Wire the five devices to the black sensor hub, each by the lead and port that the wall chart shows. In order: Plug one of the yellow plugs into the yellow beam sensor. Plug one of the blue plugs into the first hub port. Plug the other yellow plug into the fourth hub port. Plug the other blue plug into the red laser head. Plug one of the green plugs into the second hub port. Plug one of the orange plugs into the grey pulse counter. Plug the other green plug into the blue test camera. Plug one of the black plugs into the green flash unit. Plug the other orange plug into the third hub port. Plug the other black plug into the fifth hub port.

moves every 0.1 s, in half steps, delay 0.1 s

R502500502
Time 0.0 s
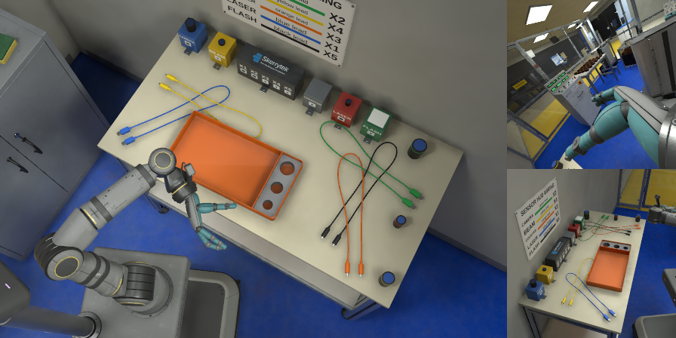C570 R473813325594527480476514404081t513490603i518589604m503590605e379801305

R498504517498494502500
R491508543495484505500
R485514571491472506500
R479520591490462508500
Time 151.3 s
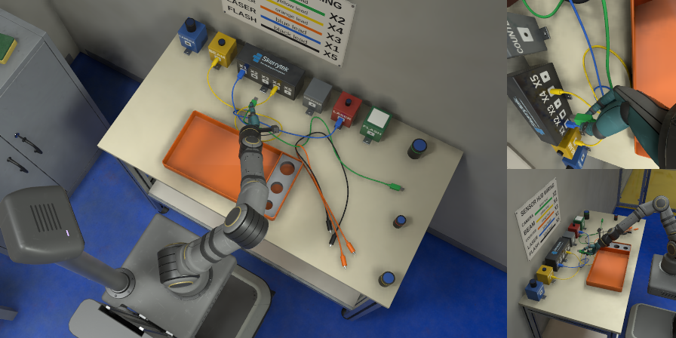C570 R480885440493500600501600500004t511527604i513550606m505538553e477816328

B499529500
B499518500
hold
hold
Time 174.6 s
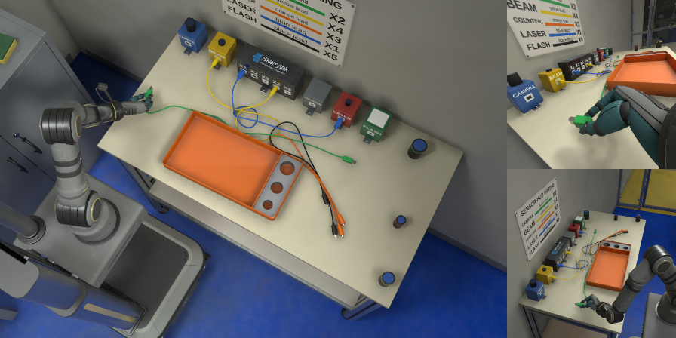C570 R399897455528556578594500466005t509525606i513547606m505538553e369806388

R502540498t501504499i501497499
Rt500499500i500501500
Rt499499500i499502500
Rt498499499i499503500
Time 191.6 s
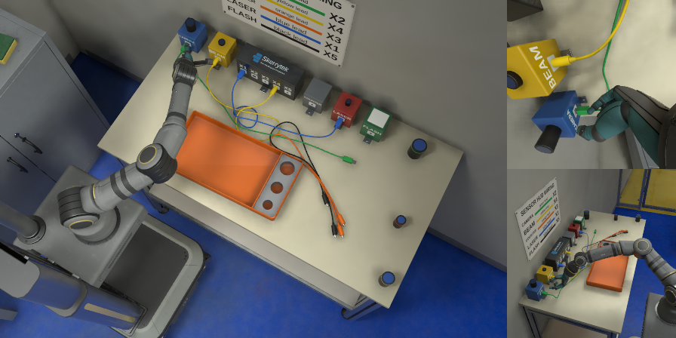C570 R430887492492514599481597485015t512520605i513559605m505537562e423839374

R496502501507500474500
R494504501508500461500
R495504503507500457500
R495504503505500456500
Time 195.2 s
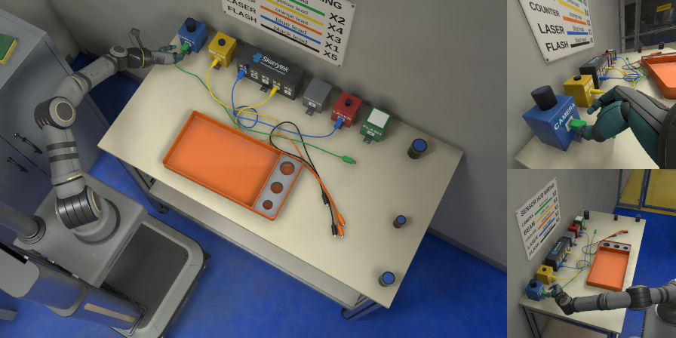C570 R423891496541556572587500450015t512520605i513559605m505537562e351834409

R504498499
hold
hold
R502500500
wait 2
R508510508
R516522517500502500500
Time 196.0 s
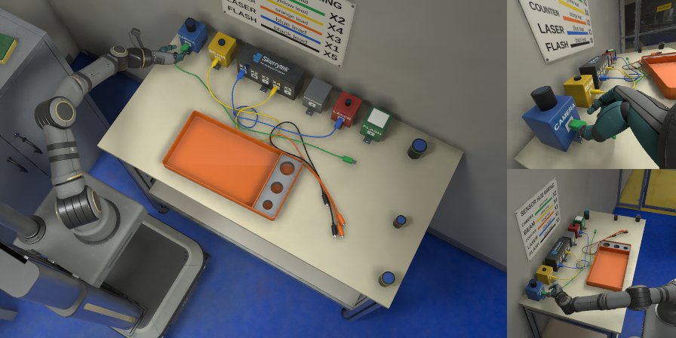C570 R423891496541556572587500450015t512520605i513559605m505537562e351834409

R517532521
R514534515
R508524507
hold
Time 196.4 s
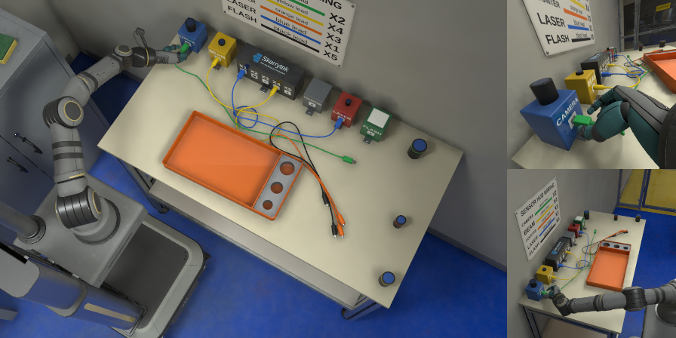C570 R425896499542556571586500449015t512520605i513559605m505537562e355839412

R502502500
Rt500503500i500498500
Rt500505500i500495500
Rt500505500
Rt500505500i500495500
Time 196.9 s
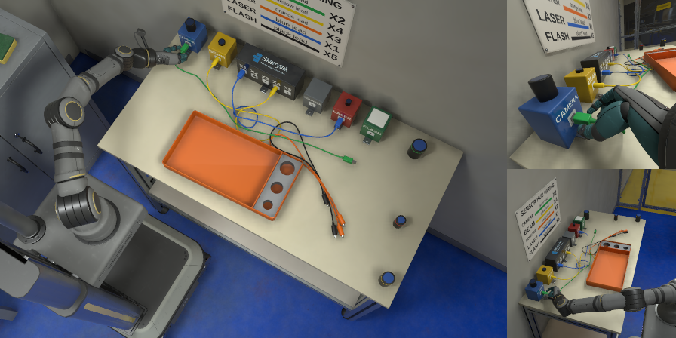C570 R426897499542556571586500449012t513522605i513557605m505537562e355840412

Rt500505500i500495500
Rt500505500i500495500
Rt500499500
Rt501512497i502489497m500500499
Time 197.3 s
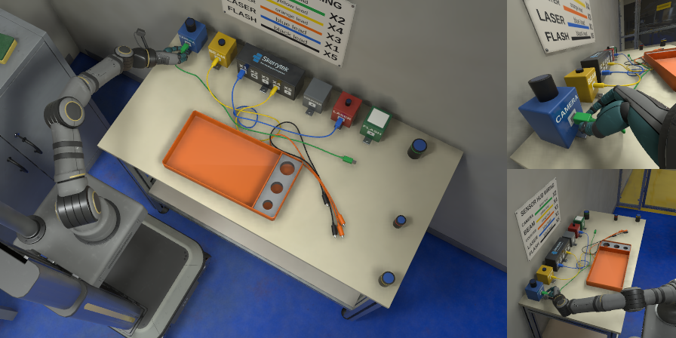C570 R426897499542556572586500449006t512526605i513552606m505537562e355840412

Rt502522492i504479492m500500497
Rt503530487i505473486
Rm500500497
R496500493m500500497
R493498485
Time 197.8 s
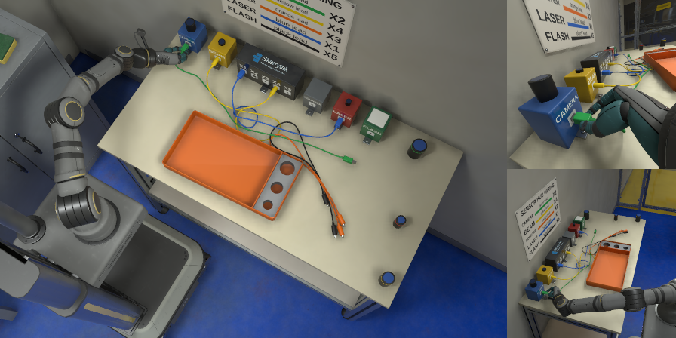C570 R426897499542556571586500449003t512528605i514550606m505537559e355840412

R489496478m500500497
R486492474
R486484474
R489480478t505528487m500500498
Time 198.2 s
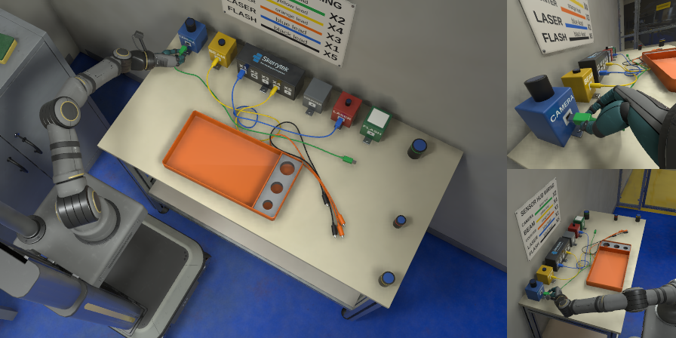C570 R424897496542556572586500449003t511528605i514550606m505537556e352838411

R492484483
hold
Rt508528488i504474487m500501498
hold
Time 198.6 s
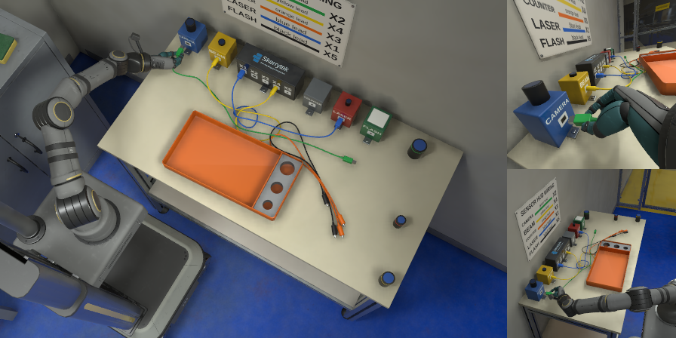C570 R422894493542556572586500450002t509529604i514550606m505537554e350834409

hold
Rt509528487
hold
R501488494
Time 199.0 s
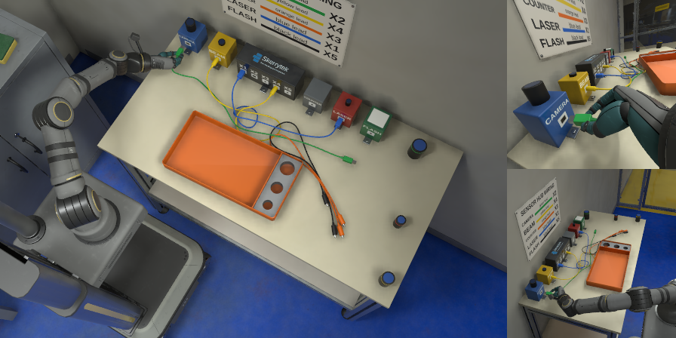C570 R422894493542556572586500449003t511528605i513550605m505538553e350834409

R499470486
R497456478
R495454479e485466479
R498466482
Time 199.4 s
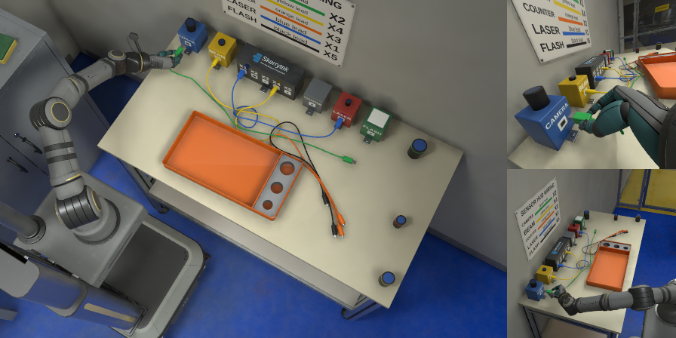C570 R422890491542556572586500450004t514528605i513550605m505538553e349829406

R498480490
Rt502528487
hold
hold
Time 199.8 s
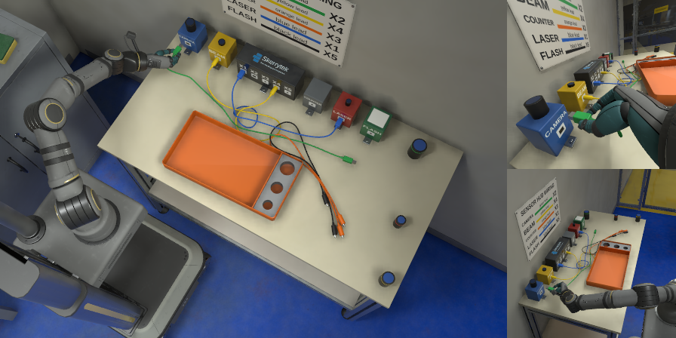C570 R421886489542556572586500449003t515528605i513550605m505538553e347827405

R502500500
B500499500
B500491500
B500478500
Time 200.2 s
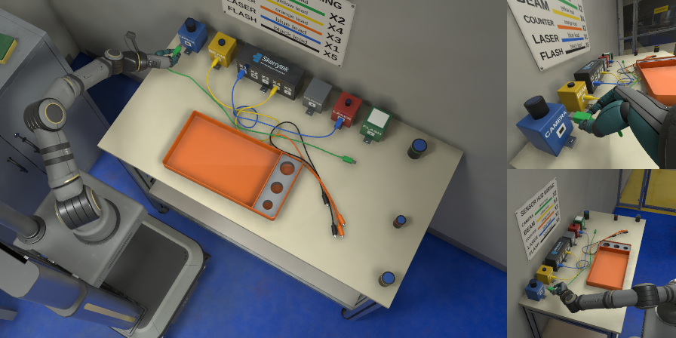C570 R421886489542556571586500449003t514528605i513550605m505538553e349827404

B500464500
B500452500
B500444501
Rt501528487 B500440501
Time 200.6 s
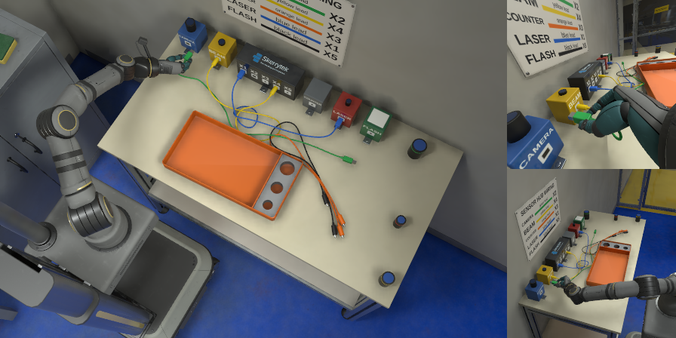C570 R433886482542556571586500449003t514528605i513550605m505538553e360827398

B501440501
B501445500
B500453500
B500465500
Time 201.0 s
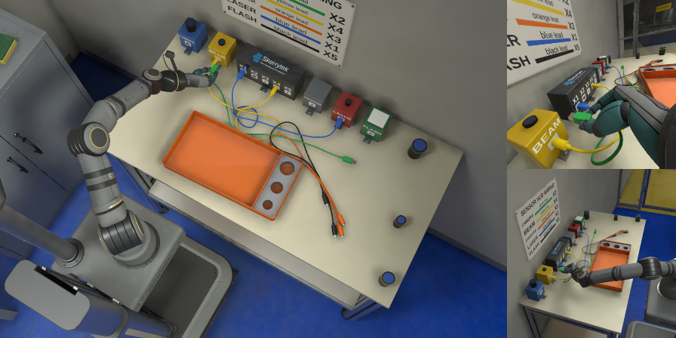C570 R457886469542556572586500450003t513528605i513550606m505538553e385827383

B500479500
hold
hold
hold
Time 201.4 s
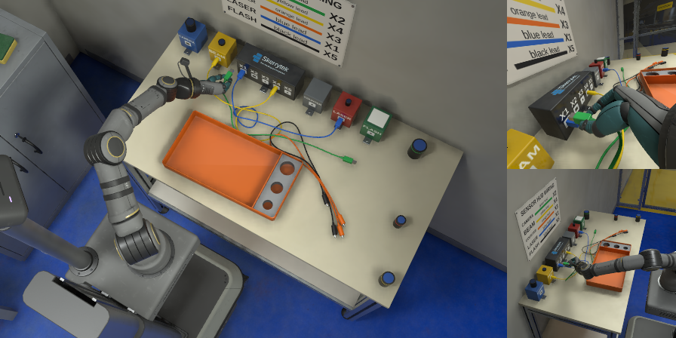C570 R464886465542556572586500450003t513528605i513550606m505538553e390827380

hold
hold
hold
R528508488
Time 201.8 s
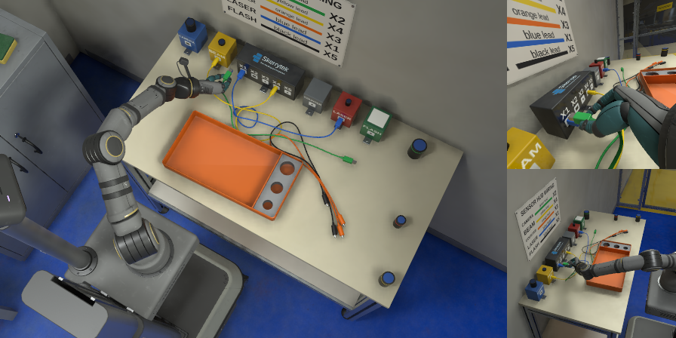C570 R463886465542556572586500450003t513528605i513550606m505538553e390827380

R556516477498500500500
R581526468
R585532469497498503500t501527487i505473486
R568540483
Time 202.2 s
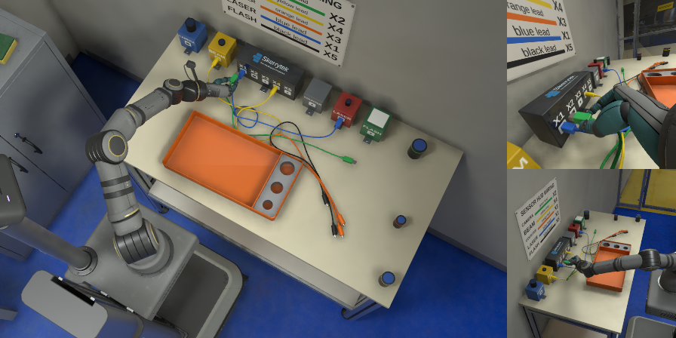C570 R470889462542556571586500449003t513528605i513550606m505538553e392828381

R546542502
R526536515
R516526517
R508514510
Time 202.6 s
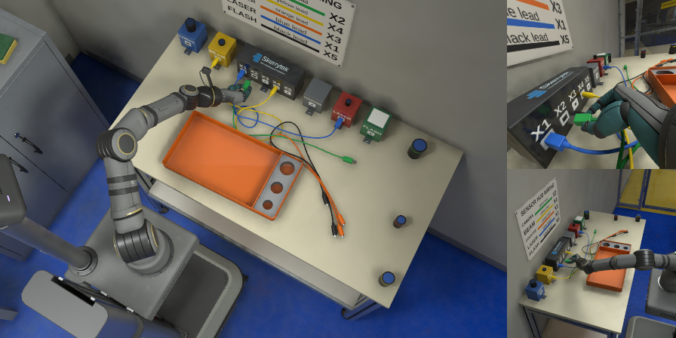C570 R480896462541558571587500450003t508529604i514550606m505538553e398833385

R505506505t508526488
hold
hold
hold
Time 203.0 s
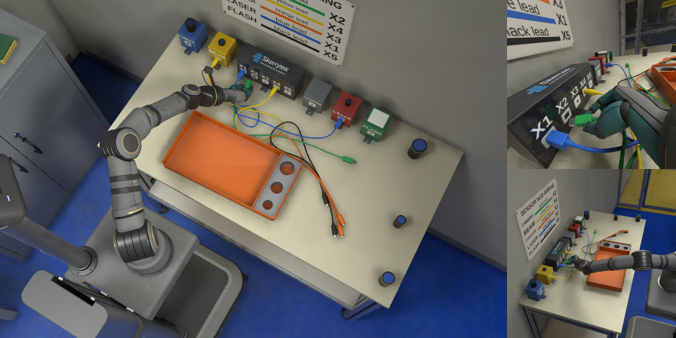C570 R481897463541558571587500450002t506530604i514550606m505538553e399834386

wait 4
R502498500504506499500
R502498502506512499500
R501498504510520498500e498524509
R501498504512524497500
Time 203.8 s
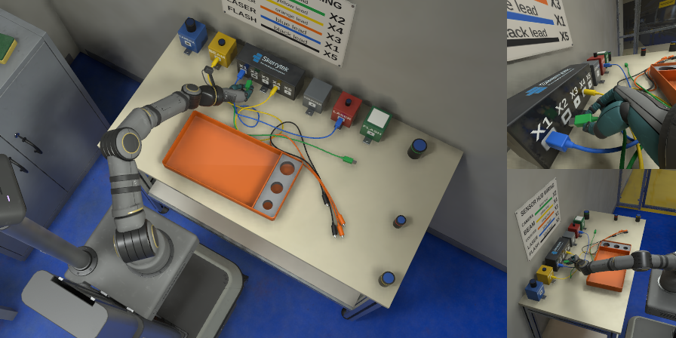C570 R481897463543556571585500448002t507530604i514550606m505538553e399835386

R501496504511524495500
R503496503509520496500
R502498502506516499500
R502498502504512499500
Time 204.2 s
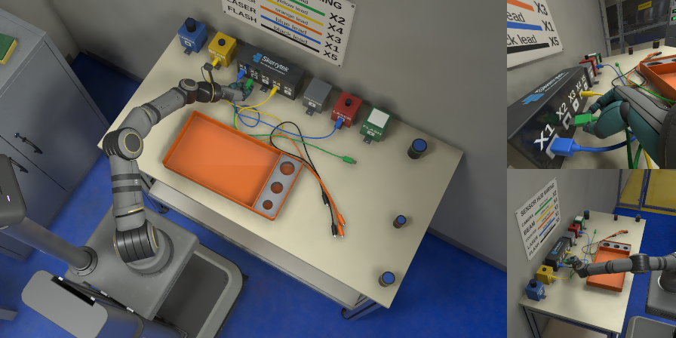C570 R481897464553551568578502437002t507530604i514550606m505538553e399840388

R500500500
R502500500502504500500
hold
hold
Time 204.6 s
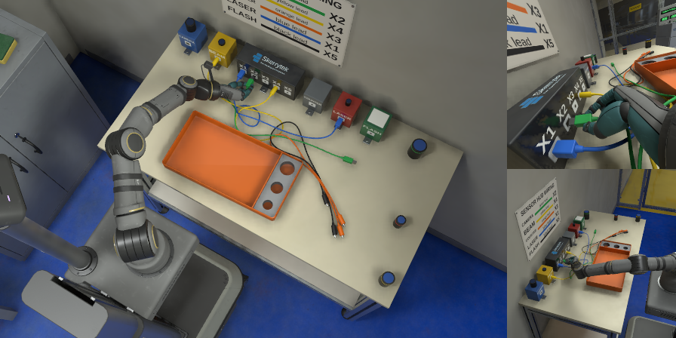C570 R481897464557550565574503433002t507530604i515550606m505538553e400841388

hold
hold
hold
hold
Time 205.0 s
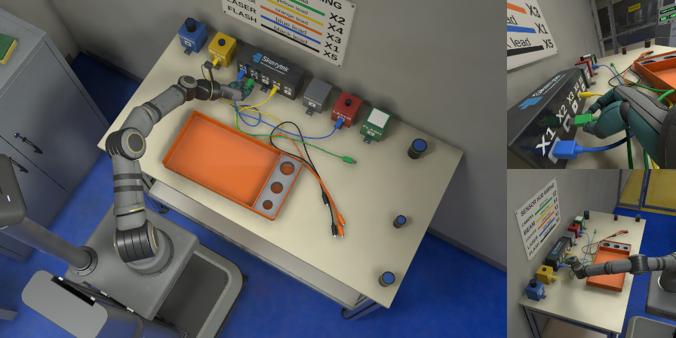C570 R482896464557549565574504433002t507530604i515550606m505538553e400841388

hold
hold
R503500503
R504500507
